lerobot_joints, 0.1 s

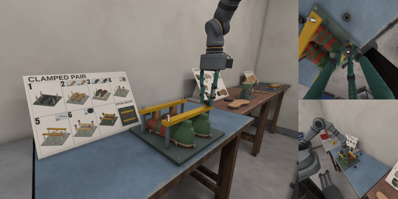R joints -79 104 46 97 -11 42 148, 450 -17 146, 0 0 -100, -7 -100 0, 35. Torso joints 835. Base. Camera 147 557 311, 76 -60 -26, -62 -79 0
{"j1.pos": -79.0, "j2.pos": 104.4, "j3.pos": 45.9, "j4.pos": 97.5, "j5.pos": -10.8, "j6.pos": 42.4, "j7.pos": 147.7, "grip.pos": 27, "t1.pos": 835.0, "forward.pos": 0.0, "left.pos": 0.0, "turn_left.pos": 0.0}

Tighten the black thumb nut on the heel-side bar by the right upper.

{"j1.pos": -79.1, "j2.pos": 104.6, "j3.pos": 45.8, "j4.pos": 97.7, "j5.pos": -10.8, "j6.pos": 42.2, "j7.pos": 150.5, "grip.pos": 22, "t1.pos": 835.0, "forward.pos": 0.0, "left.pos": 0.2, "turn_left.pos": 0.0}
